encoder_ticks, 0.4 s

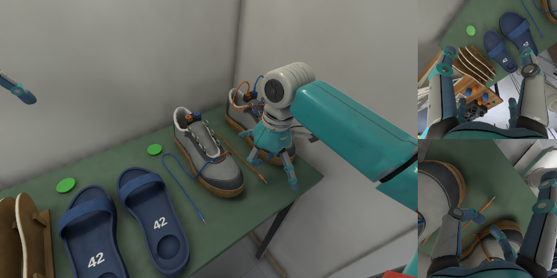R joints -3 9 3 100 9 -97 -87, 320 -350 69, 0 0 -100, 9 100 0, 15, tips 0 -14 111, 96 0 108, 0 14 111, -96 0 108. L joints 74 30 -69 84 -101 89 -23, 480 88 312, 0 0 -100, 0 -100 0, 126, tips 0 73 123, 73 0 123, 0 -73 123, -73 0 123. Torso joints 665. Base. Head -36 44. Camera 143 -48 462, 58 -42 -70, -59 -81 0
2008,2152,2081,3190,2156,943,1056,15,0,-14,111,96,0,108,0,14,111,-96,0,108,2887,2390,1264,3009,896,3063,1787,126,0,73,123,73,0,123,0,-73,123,-73,0,123,665,0,0,2048,1638,2553

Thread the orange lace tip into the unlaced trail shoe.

2010,2151,2072,3115,2153,1018,1053,14,0,-14,111,96,0,109,0,14,111,-96,0,109,2887,2390,1264,3008,897,3063,1787,126,0,73,123,73,0,123,0,-73,123,-73,0,123,665,0,0,2048,1639,2554
